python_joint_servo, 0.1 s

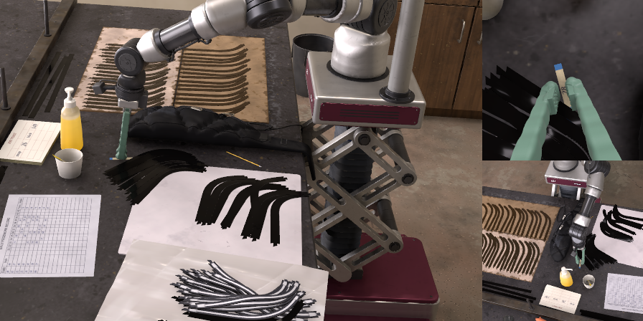R joints -49 72 -50 79 62 50 159, 638 242 24, 12 0 -99, 10 -100 1, 8. Torso joints 193. Camera 400 1936 1037, -3 -86 -52, -100 -1 7
arm.servo_j([-0.862, 1.257, -0.868, 1.371, 1.086, 0.870, 2.782])
arm.gripper.move(0.008)
torso.move(0.193)

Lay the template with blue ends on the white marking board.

arm.servo_j([-0.859, 1.264, -0.863, 1.367, 1.089, 0.864, 2.782])
arm.gripper.move(0.009)
